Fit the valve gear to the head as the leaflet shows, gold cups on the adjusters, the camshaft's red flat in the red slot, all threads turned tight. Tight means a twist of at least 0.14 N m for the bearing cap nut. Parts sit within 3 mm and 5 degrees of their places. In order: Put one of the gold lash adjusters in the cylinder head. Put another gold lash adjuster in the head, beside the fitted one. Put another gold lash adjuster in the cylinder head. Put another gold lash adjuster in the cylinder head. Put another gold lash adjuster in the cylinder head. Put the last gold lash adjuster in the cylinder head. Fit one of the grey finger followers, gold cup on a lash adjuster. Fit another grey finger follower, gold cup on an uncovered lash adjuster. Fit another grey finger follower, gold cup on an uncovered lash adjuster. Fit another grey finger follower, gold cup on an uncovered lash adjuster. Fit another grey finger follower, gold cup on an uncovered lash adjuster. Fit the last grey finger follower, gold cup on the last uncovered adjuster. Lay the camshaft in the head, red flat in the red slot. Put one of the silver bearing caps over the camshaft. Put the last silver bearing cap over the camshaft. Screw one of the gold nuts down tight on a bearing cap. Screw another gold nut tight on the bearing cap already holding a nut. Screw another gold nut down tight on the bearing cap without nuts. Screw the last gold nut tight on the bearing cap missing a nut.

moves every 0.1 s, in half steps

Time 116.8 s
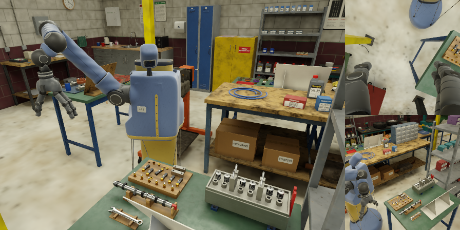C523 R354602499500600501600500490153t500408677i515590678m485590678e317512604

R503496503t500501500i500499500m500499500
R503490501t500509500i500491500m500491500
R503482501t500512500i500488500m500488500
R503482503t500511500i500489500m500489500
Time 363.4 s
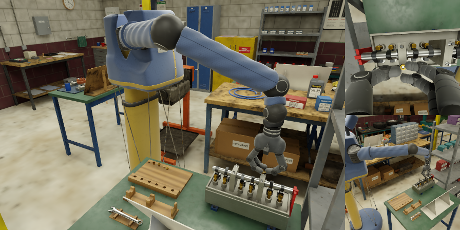C523 R590644435500600500424500565001t500486659i515514661m485506657e493509459

R503498501498604501500
R502498499500604500500e507542501
R500498500500604500500
R499498498500604500500
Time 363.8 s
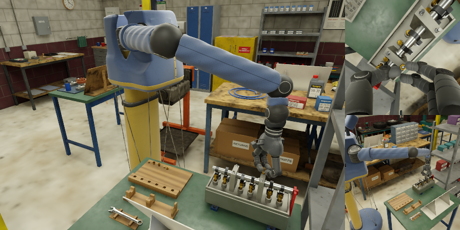C523 R590644434499600500492500600001t500486659i515514661m485504657e492516458

R497498499500606500500
R496498500500606500500e501538497
R496498500500602500500t500510495i500490495m500499500
R495498503500600500500
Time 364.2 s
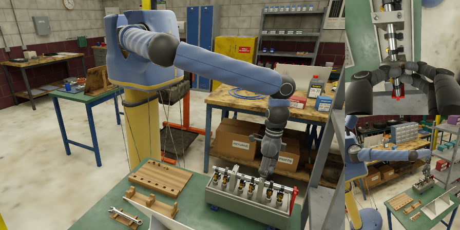C523 R590644433499600501565500576000t500486659i515514661m485504657e490523456

R495498503500600500500e500532500
R493500503500600500500
R494500505498600501500
R494500505498600501500
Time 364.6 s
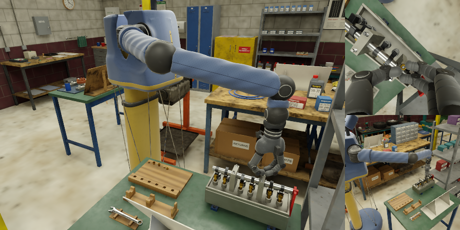C523 R589644432499600501599501511000t500487659i515515661m485503657e487529456

R494500507500600500500e498528501
R494500507500598500500e496526502
R494500507500596500500e496530502
R495500509500596500500t500505497i500492497e496528502
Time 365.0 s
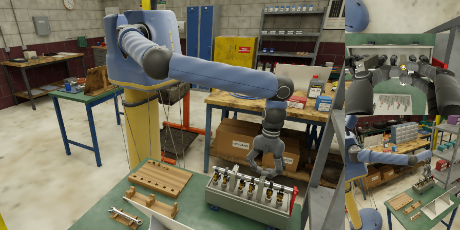C523 R587644433500600501581501441000t500487659i515515661m485503657e485534455

R495502509500596500500t500501499i500498499e496526502
R497502508500592500500t500499500i500501500m500501500e499526503
R497500508500562500500t500497500i500503500m500503500
R498498505500526500500t500496500i500504500m500504500
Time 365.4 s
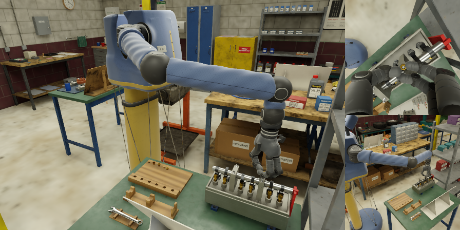C523 R587644434500600501531501405001t500486659i515516661m485504657e483538455

Rt500494500i500506500m500508501
Rt500496500i500503499m500509502
Ri500499499m500508502
Rt500500499i500497499m500506502
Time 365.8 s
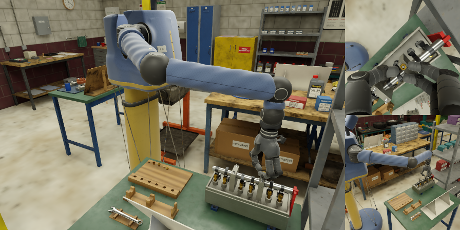C523 R586644434500600501528501404013t500481659i515520661m485513658e482539455

R502496504
hold
Rm500501501
R500496504
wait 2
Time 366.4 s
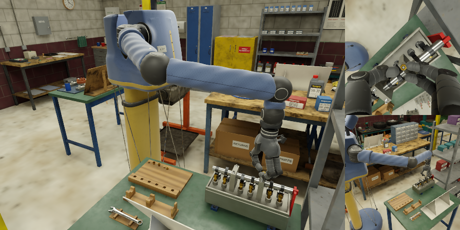C523 R587644434500600501529501404013t500481658i515517660m485516660e483539455

R501496502500460500500e517484503
R502496499500418500500
R504494498498404501500e522474505
R504496498498404501500
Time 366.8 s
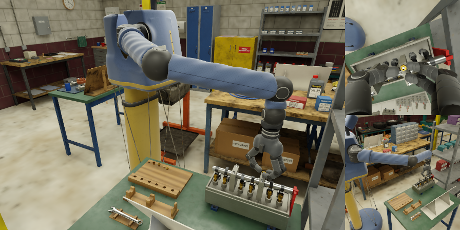C523 R587644433500600501570501428013t500481658i515517660m485516660e485534455

R504496498500404500500
R504496500500404500500e519480507
R505496502500404500500
R508494503500402500500
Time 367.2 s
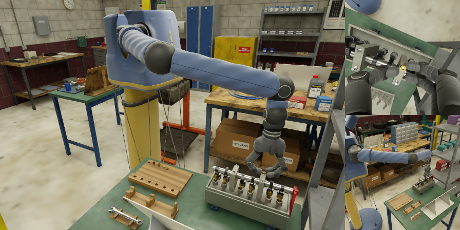C523 R589644433499600501600501493013t500481658i515517660m485516660e487529456

R506496504500400500500e526476508
R504496505500400500500
R504494505500400500500
R504498509500400500500
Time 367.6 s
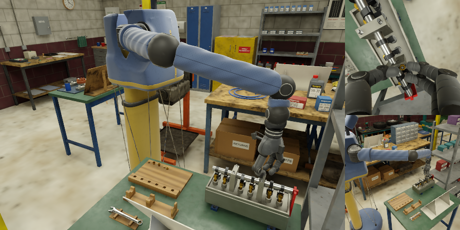C523 R590644433499600501577501563013t500481658i515517660m485516660e490523457

R504496509500398500500
R504496509500398500500e519472507
R502496508500396500500e517470508
R500494509500396500500e518470510
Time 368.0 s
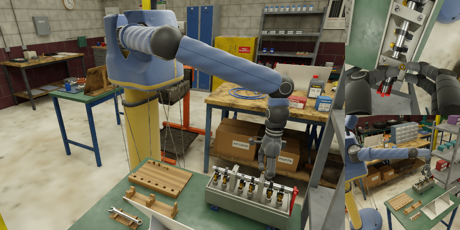C523 R591644434499600500511500599013t500481658i515517660m485516660e493516458

R498494510500396500500
R498496510500394500500
R498496510500394500500
R495498509500394500500e516472510
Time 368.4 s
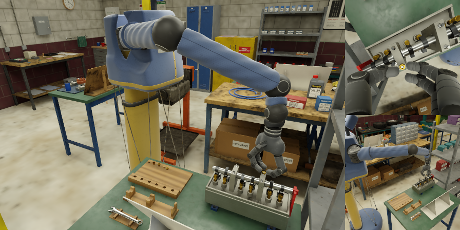C523 R590644436499600500437500577013t500481658i515517660m485516660e495508459

R494496505502394499500e517466512
R492496506502394499500e517468512
R494494505499394498500e517472512
R493494503499394498500e520470515
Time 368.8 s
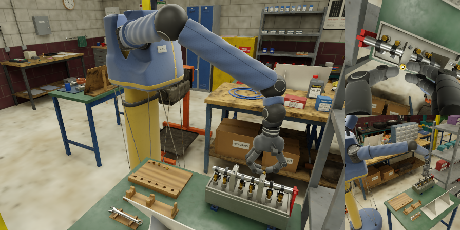C523 R589644436500600500400500508013t500481658i515517660m485516660e497499462

R493496503500394500500e524472518
R494496501500396500500t500503500i500497500m500497500e527472521
R494496501500400500500t500505500i500495500m500495500
R495496498500404500500i500495500m500495500e512496508
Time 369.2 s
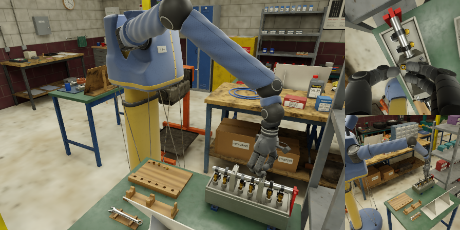C523 R587644436500600501424500435009t500484658i515515660m485514660e502491466

R496496500500428500500t500504500i500498500m500495500
R498498501500466500500t500503500i500500499m500495500
Rt500499500m500495500
R499496503t500501498i500496498m500499499
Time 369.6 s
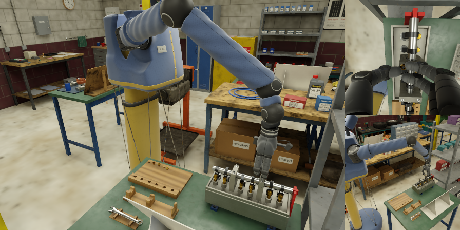C523 R587644435500600501449501414003t500487659i515515660m485509660e502490467

Rt500504496i500493497m500498497
Rt500508495i500490496m500496496
R500496504499508498500
R503496505499546498500t500508496m500497499
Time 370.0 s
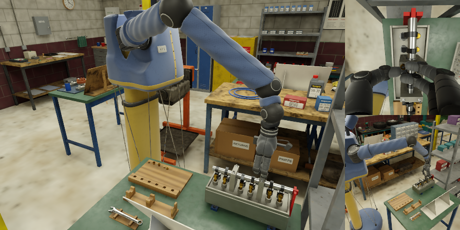C523 R587644435500600500443501418001t500486658i515514661m485505657e501490466

R503496507500588500500
R505496506500606500500
R505498506500606500500t500508495i500489495m500499500
R504498505500606500500
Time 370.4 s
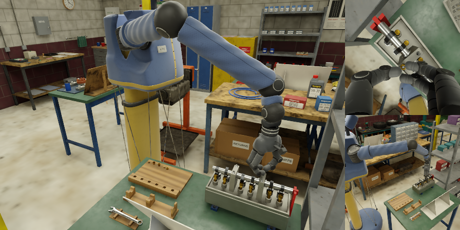C523 R589644436500600500402500481000t500487659i515515661m485504657e497498462

R504498505500606500500
R506498504500606500500
R505498502500606500500
R505498502500606500500e500544496
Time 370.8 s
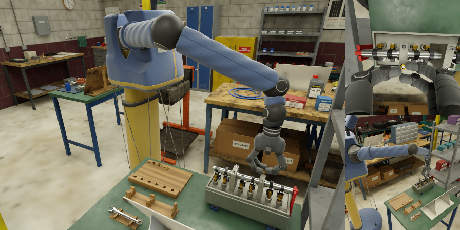C523 R590644435500600500418500557000t500487659i515514661m485503657e494508459

R503500501500604500500
R503500501500604500500
R503500501500606500500
R500498500500606500500e504538500
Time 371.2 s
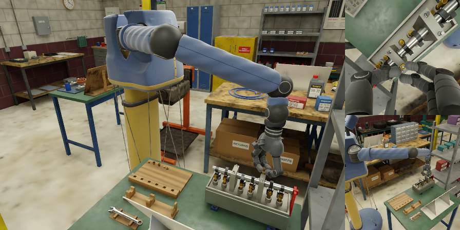C523 R590644434499600500483500599000t500486659i515514661m485503657e492516458

R500498500500606500500
R498500501500604500500
R498500501500602500500
R496500502500600500500
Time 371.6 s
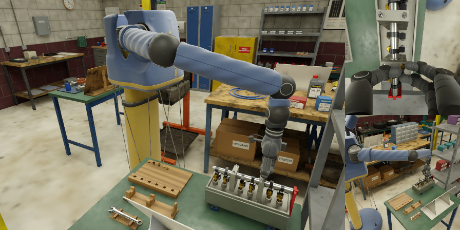C523 R590644433499600500558500582000t500486659i515514661m485503657e491523457

R496500502500600500500e499530503
R495500503500600500500
R495500504498600501500
R494500505498600501500
